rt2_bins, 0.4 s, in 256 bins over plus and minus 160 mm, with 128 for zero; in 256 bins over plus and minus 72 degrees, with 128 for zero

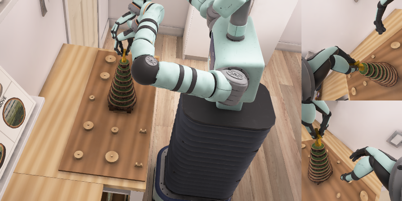R 474 -106 282, -12 39 -91, 95 31 0, 54, tips 13 6 105, 20 73 105, 6 73 105. L 456 27 309, -3 10 -99, -99 -15 1, 4, tips 13 -30 105, 18 -45 106, 4 -48 105. Base. Camera 347 1019 1083, -2 -69 -72, -99 -8 10

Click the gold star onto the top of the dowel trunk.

0 128 128 128 128 128 128 85 128 128 128 128 128 128 128 128 128 128 128 128 128 128 128 242 125 141 132 129 121 130 128 125 129 128 128 128
